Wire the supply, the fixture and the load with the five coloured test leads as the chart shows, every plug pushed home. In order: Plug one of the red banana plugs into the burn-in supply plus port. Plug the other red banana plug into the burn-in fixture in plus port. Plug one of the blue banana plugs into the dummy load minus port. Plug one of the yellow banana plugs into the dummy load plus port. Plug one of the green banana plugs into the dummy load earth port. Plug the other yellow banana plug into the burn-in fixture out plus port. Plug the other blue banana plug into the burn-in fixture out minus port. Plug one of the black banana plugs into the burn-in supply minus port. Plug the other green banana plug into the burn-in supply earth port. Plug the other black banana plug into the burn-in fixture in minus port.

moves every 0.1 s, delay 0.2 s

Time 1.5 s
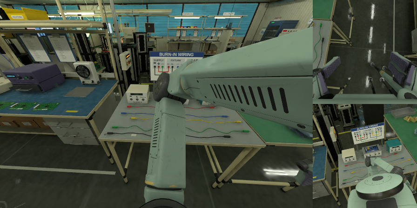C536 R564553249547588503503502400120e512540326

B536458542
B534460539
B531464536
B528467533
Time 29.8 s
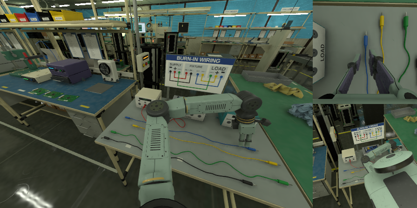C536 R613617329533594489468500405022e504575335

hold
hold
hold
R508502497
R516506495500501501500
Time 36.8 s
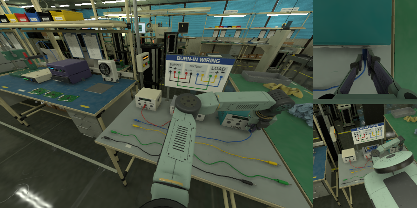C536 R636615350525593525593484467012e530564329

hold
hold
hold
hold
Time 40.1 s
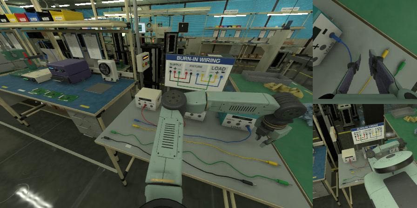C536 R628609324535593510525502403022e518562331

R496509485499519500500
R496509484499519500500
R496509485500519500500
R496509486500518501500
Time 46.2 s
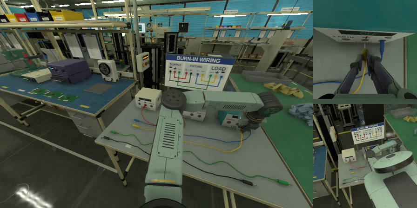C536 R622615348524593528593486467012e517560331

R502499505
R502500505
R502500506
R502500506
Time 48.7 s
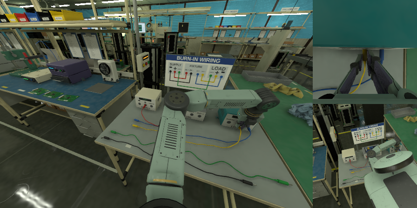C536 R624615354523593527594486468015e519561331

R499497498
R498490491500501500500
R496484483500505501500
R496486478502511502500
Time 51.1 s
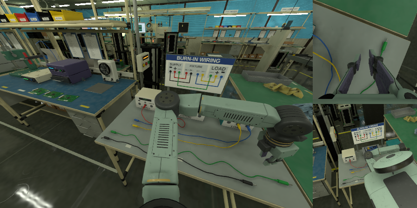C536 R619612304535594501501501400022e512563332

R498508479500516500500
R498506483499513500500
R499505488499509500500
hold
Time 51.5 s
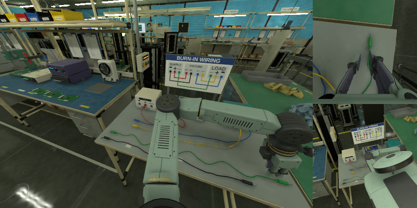C536 R618616294534594492474501404022e514568333

hold
hold
hold
hold
hold
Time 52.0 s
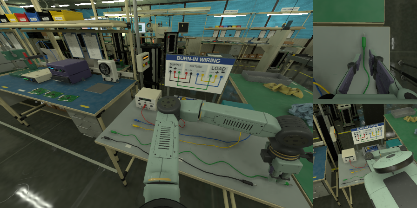C536 R618617292533594489468500405022e514569333

hold
R508502499500500501500
R516505497501500502500
R522509495501500503500
R521512495501500503500
R516513496
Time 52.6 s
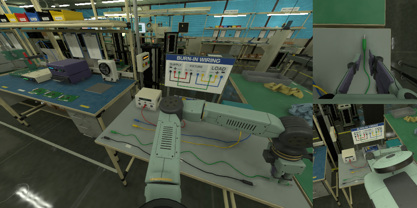C536 R622619291532594489468500405022e521568332

R508512498
R503507499
hold
R500501500
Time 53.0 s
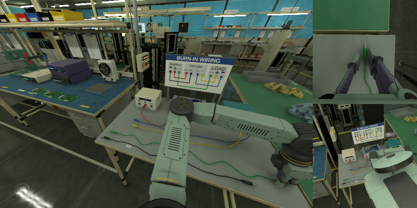C536 R627623289529595490468500405022e526570331

R500501500500500500478
hold
hold
hold
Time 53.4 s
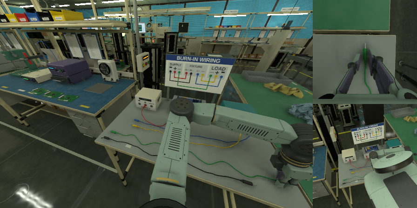C536 R627624289529595490468500405017e526570331

hold
hold
hold
hold
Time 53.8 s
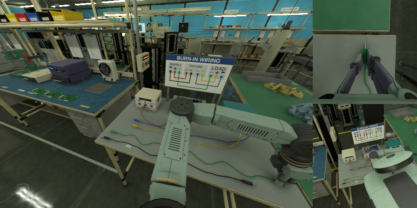C536 R627624289530595490468500405012e526570331

R498493501500496500500
R495486504500491499500
R493480511501486499500e489488501
R492478518501482499500
R491479523500481500500
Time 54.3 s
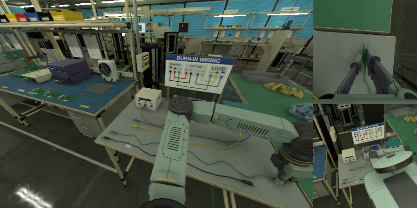C536 R626619291531595494479501402012e524567331

R491481526500480500500
R491481528501480499500
R491482528501480499500
R491483528501480499500
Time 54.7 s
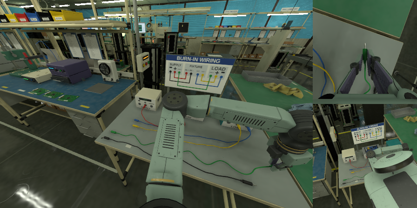C536 R622611301533594503507501400012e518561331

R491486528500480499500
R491489528500480499500
R490492529500480499500
R490496529500479498500
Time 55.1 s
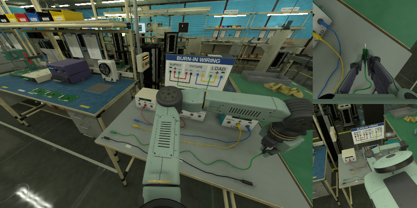C536 R618605313532594513535501406012e512555330

R490500529499479498500
R490504529499480498500
R490508529499481498500
R490511530499481497500
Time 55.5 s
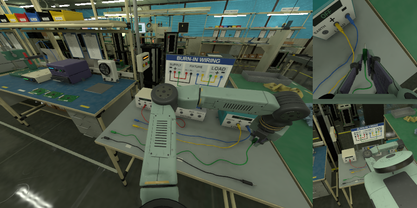C536 R614604325529593520560498420012e508553330

R490513529498480497500
R490515530498480497500
R491515529498480497500
R494514529498481497500
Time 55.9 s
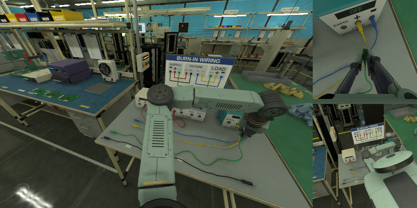C536 R610610337527593526580494441012e504555331

R497512529499482497500
R501510525499485497500
R503507518499489498500
R503503510
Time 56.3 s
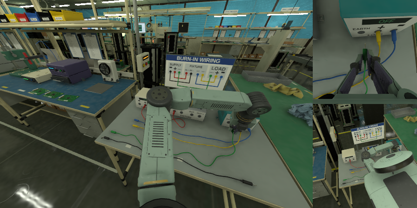C536 R609615349523593530592489462012e504558331

hold
hold
hold
hold
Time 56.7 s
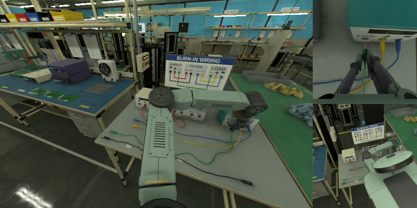C536 R610616351523593530594488467012e505558332

hold
R500500501499499500500
R501500502
R502499503498500500500
R502499504
R501499505498500501500
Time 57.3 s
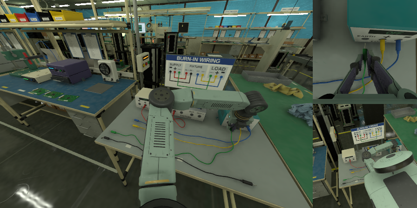C536 R610616352522593530594488468012e505559332

R501500504
R502500504
R502500505
R502500506
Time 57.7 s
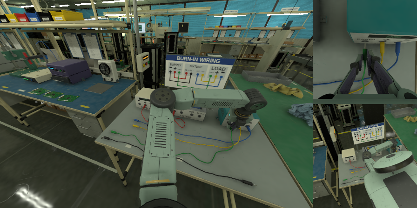C536 R610615353522594527594488468012e507559332

R502500506
R502500505
R502500507
R503500508
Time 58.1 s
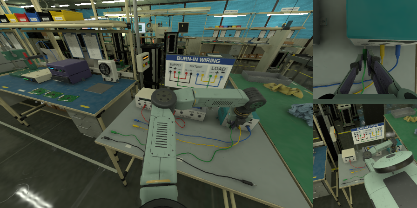C536 R611615355521594527594488468012e508560332

R503500508
R502500508
R502500509
R502500509501499499500
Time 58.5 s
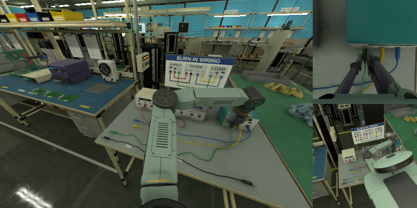C536 R612615357521594526594488467012e509560332

hold
R500501501501500500500
R499501497501500500500
hold
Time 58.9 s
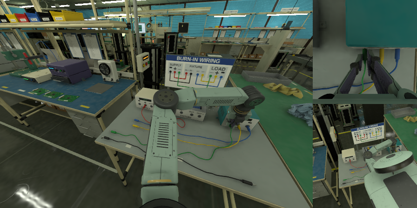C536 R612615358521594526594488468012e510560332

R499500498
hold
hold
R500500500500500500500
hold
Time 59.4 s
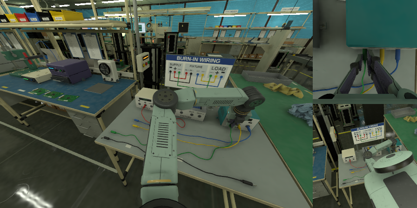C536 R612615358521594527594488468012e509560332

hold
hold
R500500499500500500510
hold
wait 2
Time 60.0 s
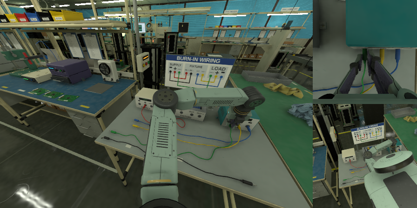C536 R612615358521594527594488468020e509560332

R499499500
R495492496500499500500
R488484491500497500500
R473484492500491500500
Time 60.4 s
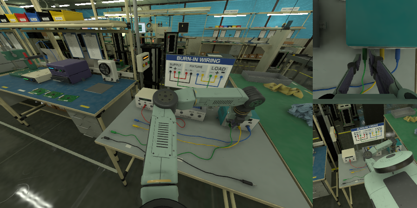C536 R612615358521594527594488468022e509560332

R457490497499485500500
R447495501499481501500
R444496502499480501500
R444497502500480501500
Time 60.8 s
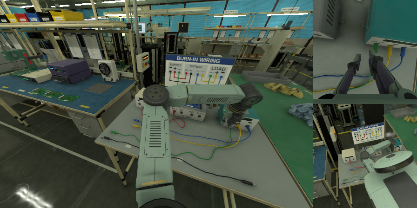C536 R596609355516594530598488485022e496554330

R443497502499480501500e459499492
R445497501499480501500e462509494
R443498502499480501500e462508491
R443499502500480501500e462500486
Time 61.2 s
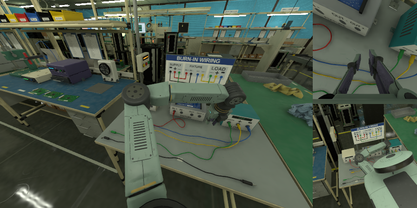C536 R574608356507594533598488513022e479553327

R443499502500480501500
R441501502499479501500
R443502502499480501500
R442504502500480501500
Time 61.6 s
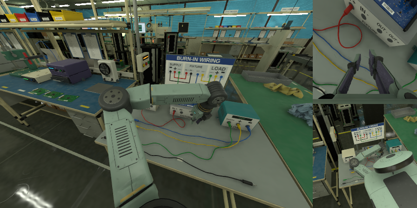C536 R550608357497594534591488540022e463553320

R444505501500481501500
R442506501500481501500
R444507501500481501500
R444508501500481500500e470506474
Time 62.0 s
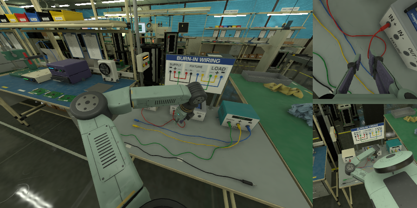C536 R527609358488594532576489563022e448552310

R442509502500481500500e470508473
R443510502500482500500
R445510501501482501500
R446510501501483501500
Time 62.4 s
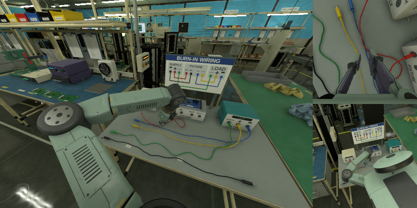C536 R503613358480594528557488581022e436555299

R448509501500483500500
R458507501500486500500
R470505500500490501500
R484502500500495501500
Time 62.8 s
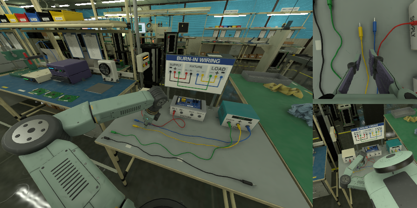C536 R483617359474594523537488592022e428557288

hold
hold
hold
R493503504
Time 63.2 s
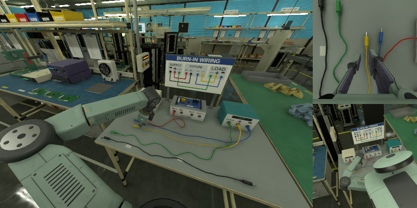C536 R478618359473594522533488594022e427557286

R485506509500500499500
R479510512
R479512512500500499500
R486513508500500499500
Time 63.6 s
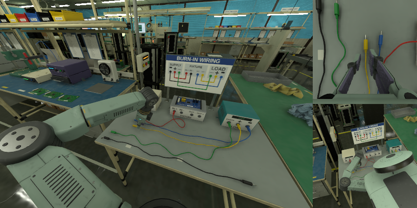C536 R473620362473594521532488594022e426559285

R492512505
R497507502
hold
hold
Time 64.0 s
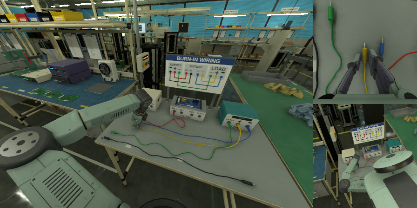C536 R469624364474594521532488594022e424562284

R501501500500500500478
hold
hold
hold
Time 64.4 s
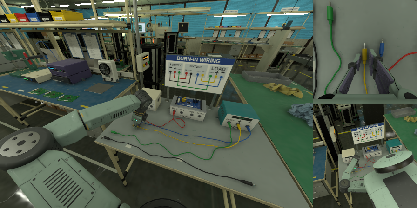C536 R469624365474594521532488594015e424562285

hold
hold
hold
hold
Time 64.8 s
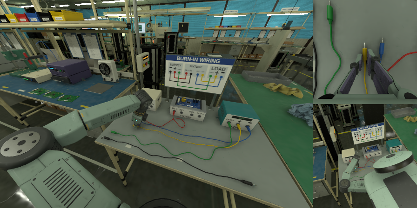C536 R469624364474594521532487594012e424562284

R502492498500504500500
R508484497500509501500
R522478497500514501500
R536478498499518501500
R545478499499520500500
R548480498499520500500
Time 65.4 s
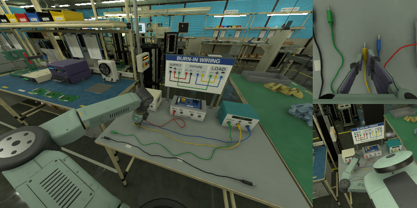C536 R475618363477594525546488588012e426558285

R550480498500520500500
R551481498500520500500e517496523
R552483498499520500500
R550487498499520500500
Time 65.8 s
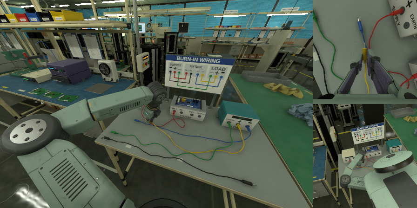C536 R495609363484594530569489572012e432554293

R550491498500520501500
R550495498501520501500
R550499498501521501500
R548502499500520500500
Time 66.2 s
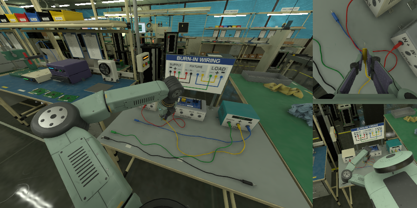C536 R516604362492594533586491549012e441552304

R549505499500521500500
R550509498501520501500
R549512498502520501500
R548513498501520501500
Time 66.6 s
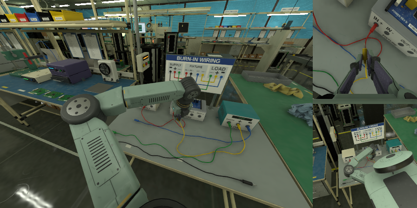C536 R536605361500594534597492522012e452553313

R547514498501520501500
R547514499501520501500
R541513503502520501500
R533512509501519500500
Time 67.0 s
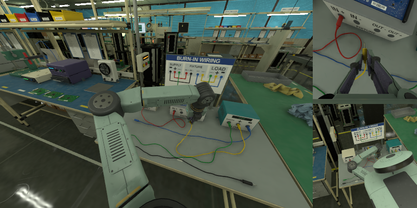C536 R554610360507594535600494497012e461555320

R520510513501515500500
R510506514501511500500
R503502509
R500501504
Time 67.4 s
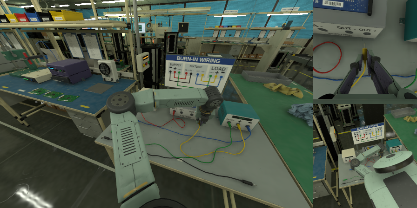C536 R568616364515593533595495470012e470560326

R499500501500500500500
hold
R500500500
hold
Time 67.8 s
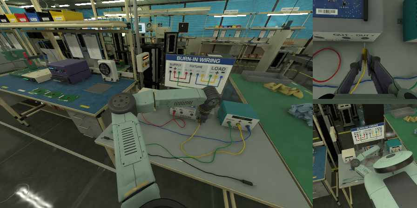C536 R569616365516593533594495467012e470561326

R501500501
R501499502499500501500
R502499503498500501500
R502499504498500501500
R501499504498500500500
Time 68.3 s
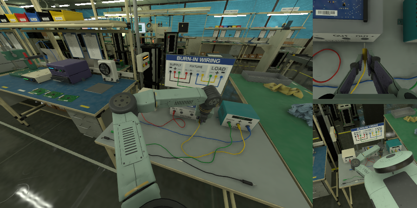C536 R569616366515594532594496467012e472561326

R501499503498500500500
R502500504
R502500505
R502500506
